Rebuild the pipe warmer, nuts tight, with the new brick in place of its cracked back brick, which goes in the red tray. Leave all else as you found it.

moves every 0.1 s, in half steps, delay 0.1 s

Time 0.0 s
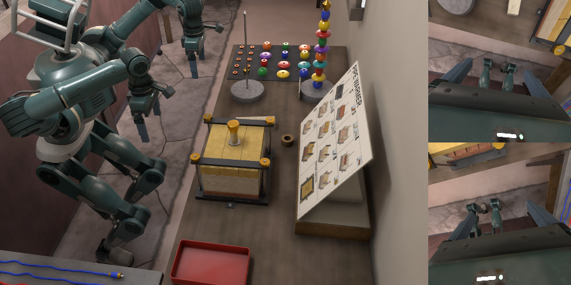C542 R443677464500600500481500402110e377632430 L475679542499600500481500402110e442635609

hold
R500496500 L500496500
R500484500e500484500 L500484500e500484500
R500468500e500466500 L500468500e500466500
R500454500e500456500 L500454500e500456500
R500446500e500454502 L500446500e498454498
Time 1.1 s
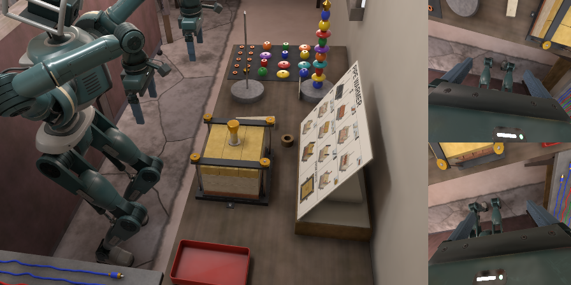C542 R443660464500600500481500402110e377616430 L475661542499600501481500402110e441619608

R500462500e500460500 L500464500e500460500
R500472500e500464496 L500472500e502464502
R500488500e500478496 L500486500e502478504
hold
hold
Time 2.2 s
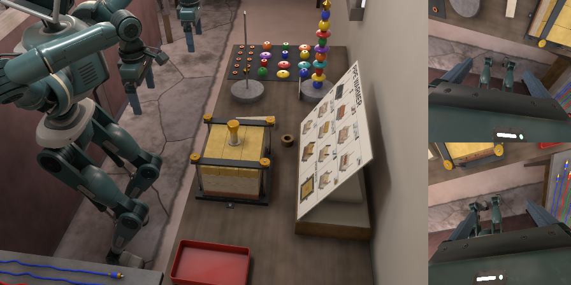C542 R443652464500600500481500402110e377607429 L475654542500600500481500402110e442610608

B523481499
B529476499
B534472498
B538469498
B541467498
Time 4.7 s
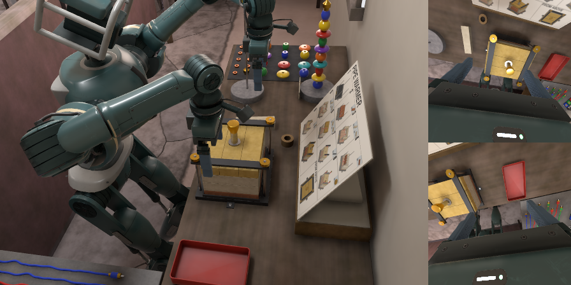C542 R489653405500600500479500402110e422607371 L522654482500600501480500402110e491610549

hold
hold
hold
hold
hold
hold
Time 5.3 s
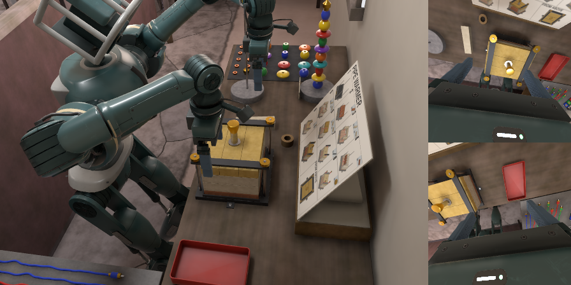C542 R489653405500600500479500402110e422607371 L522654482499600500480500402110e491610549

hold
L484512491500500500492
L467524480500500500478
L456534472
L448540468500500500478
L444544467
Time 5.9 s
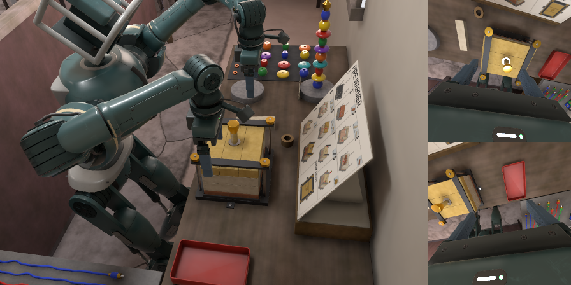C542 R489653405500600500479500402110e422607371 L515660478500600501480501402083e491610549

L444546467500500500484
L453554471e503504485
L465562479498500500494e505508487
L479556488
L491542494
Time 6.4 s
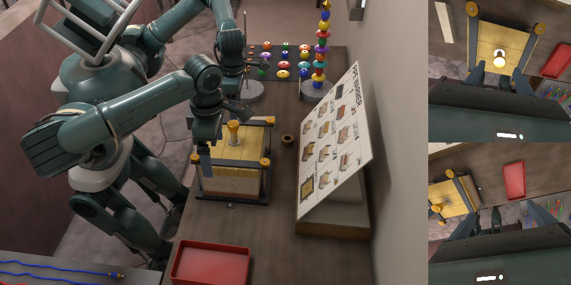C542 R489653405500600500479500402110e423607371 L502674471500600501480501402060e492611545

L498522498
L500508500
hold
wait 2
R499500496500502500500
R496498489500506500500
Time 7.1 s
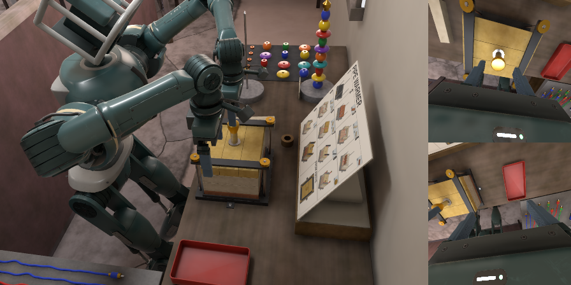C542 R489653405500600500479500402110e423607371 L502678470500600500480500402060e493613544

R492496481500512498500
R487494476499516496500e476498495
R484494471498520498500e470498494
R481494465500524498500e468502492
R477496458499528496500e461506488
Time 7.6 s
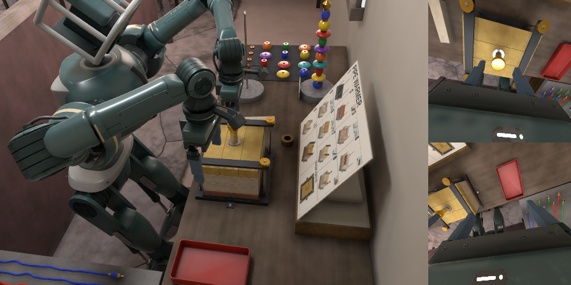C542 R486651399502600499465500406110e418607370 L502678470500600500480500402060e493613544

R472496455499532496500e456508486
R470496453501534496500e452512487
R466500452504536497500e450516486
R464504452505540497500e448522484
R462508453507542496500e448526484
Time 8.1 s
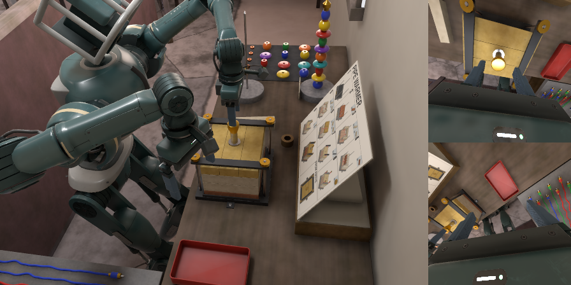C542 R478651386505600500437503422110e405610366 L502678470500600500480500402060e493613544

R459514457508542498500e448532484
R459518461510542498500e452538483
R463524467512542500500e454546483
R466528474514540499500e460550484
R470534484516538501500e466554482
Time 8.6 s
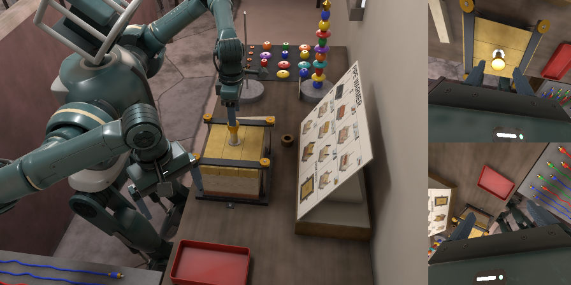C542 R467656375509599507412512454110e392620361 L502678470500600500480500402060e493613544

R474538493517536503500e474558483
R482540500517534505500
R489540508517530505500e493558485
R495540517518528507500e501564484
R501538526518524507500e513562485
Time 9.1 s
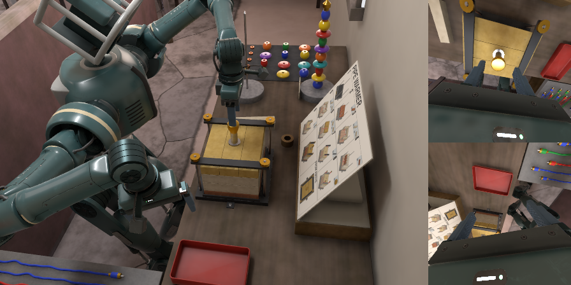C542 R462666375511597521402514487110e385637357 L502678470500600500480500402060e493613544

R507536533514520507500e522558485
R512532540512516510500e532552487
R515526546510514510500
R518524547506512509500e545542491
R518518549504510509500e548530494 Le500496500
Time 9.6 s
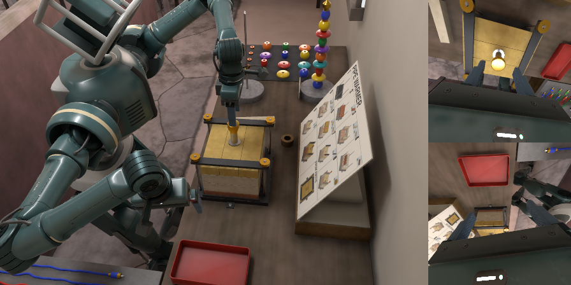C542 R465675386508595530400507505110e392652353 L502678470500600500480500402060e493613544

R518512549500508510500e550518496 Le498498500
R517508554496508509500e556514495
R517506552493506507500e557506499
R513502544491506508500e553498499
R510500541489506506500e549488502 Le500502500
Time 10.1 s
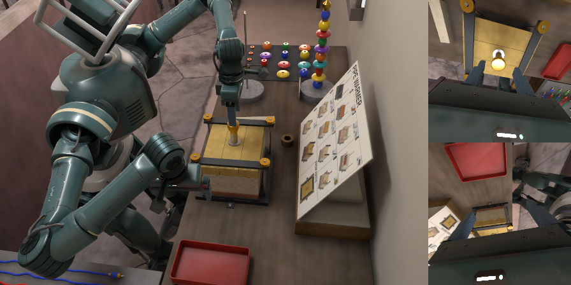C542 R469678400502596527401499512110e407657352 L502678470500600500480500402060e493613544

R510500537489506504500e546486503
R508498531486504503500e542482506 Le498498500
R506498527486504503500e538476508
R503496524486506503500e534476507
R502496518486506501500e530478508
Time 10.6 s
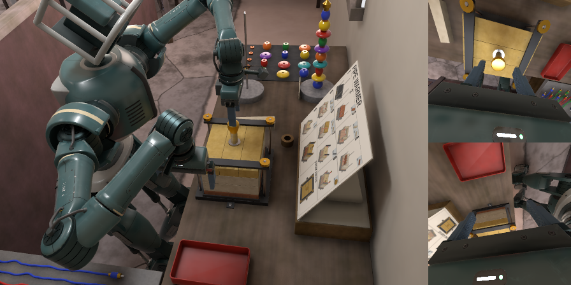C542 R472678409499599515402497518110e419652354 L502678470500600500480500402060e493613544

R503498514486504501500e524478505
R502498512488504500500e522478508
R502496510489504498500e518484507
R500498508491504498500e513488505
R499498504494504499500e507484505
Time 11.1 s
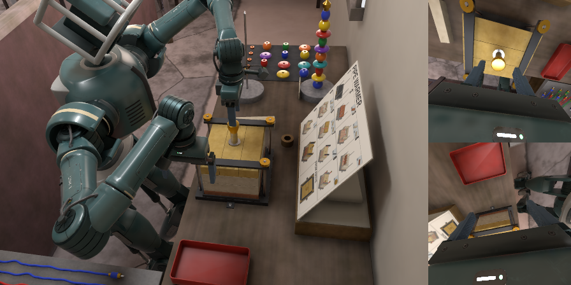C542 R472677412500600503403499523110e426647356 L502678470500600500480500402060e493613544

R500498502496502501500
R500498502498500500500
hold
R500500500
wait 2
L496516503500500500495
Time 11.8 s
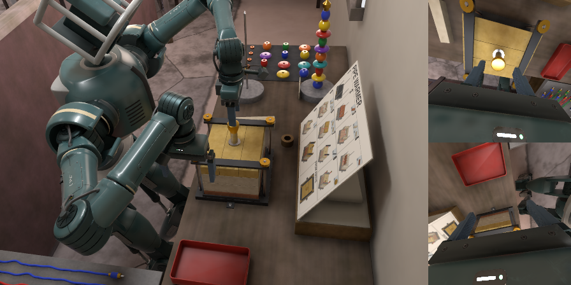C542 R472676413500600500403500524110e428644356 L502678470500600500480500402060e493613544

L493532506500500500494
L495540505
L498540502
L498536500
L500530498
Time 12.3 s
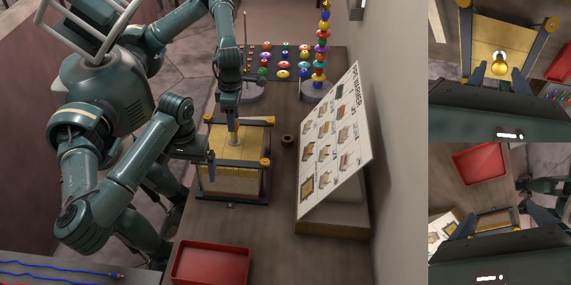C542 R472676413500600500403500524110e428644356 L501686471500600500480500402054e495616544

L500518500
hold
hold
L500500500500500498468
hold
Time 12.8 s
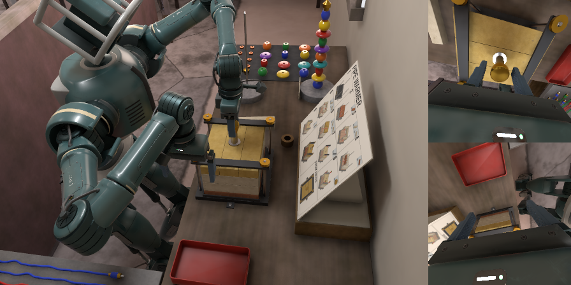C542 R472676413500600500403500524110e428644356 L501690471500600500480500402054e496617544

hold
hold
hold
hold
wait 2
R500510520500538500492 L500480500
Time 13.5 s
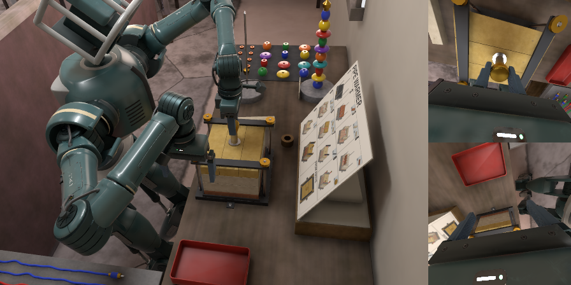C542 R472676413500600500403500524110e428644356 L501690471500600500480500402034e496617544

R500518541500576500482 L500460500
R500520551500592500500 L500448500
R501522553500598500482 L500442500
R501524553500602500500e539480521 L503442504
R499524555500604500489 L510448508
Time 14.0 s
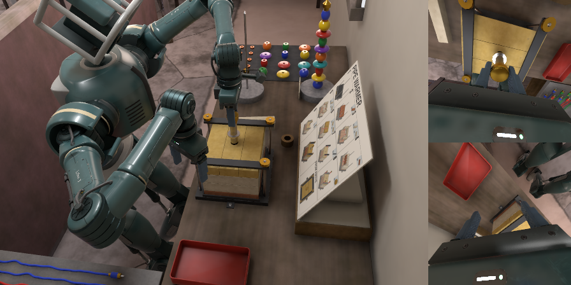C542 R472681423500600500437500577083e435643359 L501680471500600500480500402034e494614545

R499522555500604500500 L526464519
R501522553500604500489 L543482530
R501524553500602500500 L564494544500500502500e502510532
R499524555500602500489 L579500555e503514536
R499522555500602500500 L586500562
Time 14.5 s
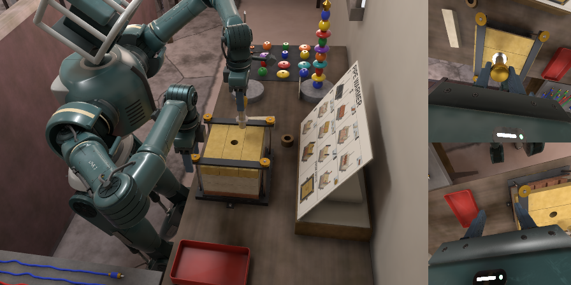C542 R472687437500600500528500596062e447638367 L510672477500600500480500402034e493613551

R501522553500602500491e541480541 L587500564
R502522551502596498500e535478540 L587500564
R501518543502582498500 L586500562
R499510525502550500500 L583500558
R500502508 L579504555
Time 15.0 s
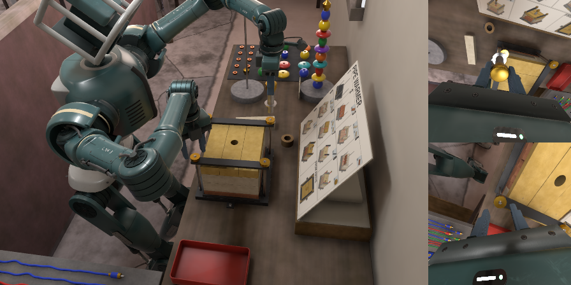C542 R472693451501600500592500538044e458633378 L534672494499600500480500402034e495620558

R500500500500502500500 L562516542
R500500500 L541532528
L524556516e509520504
L511578506e509526506
L504592501e511534506
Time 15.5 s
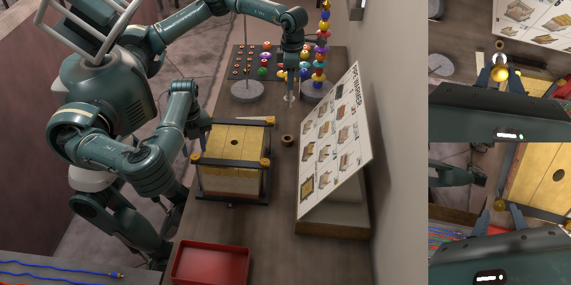C542 R472694453501600500595499531044e459632379 L549680504500600500480500402034e498626560

L500596500
L500580500
L498556500
L498528500
hold
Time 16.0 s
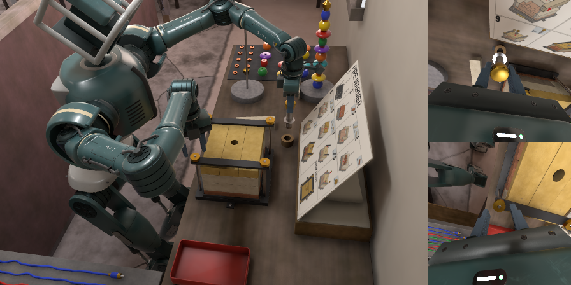C542 R472694453501600500595500531044e459632379 L549702505500600500480500402034e500635561

hold
L500498500
L500500500
L500514498
L499530496
L499540496
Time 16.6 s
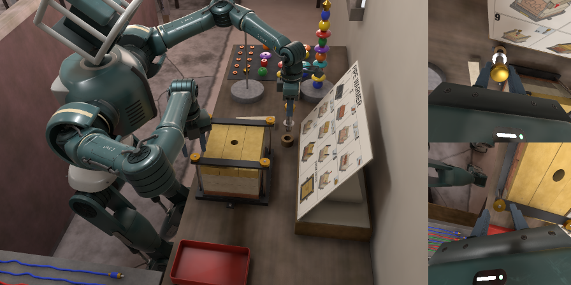C542 R472694452501600500595500531044e459632379 L549706504500600500480500402034e501636561

L497540496
L498530498
L500520498
L500514500
L500512500
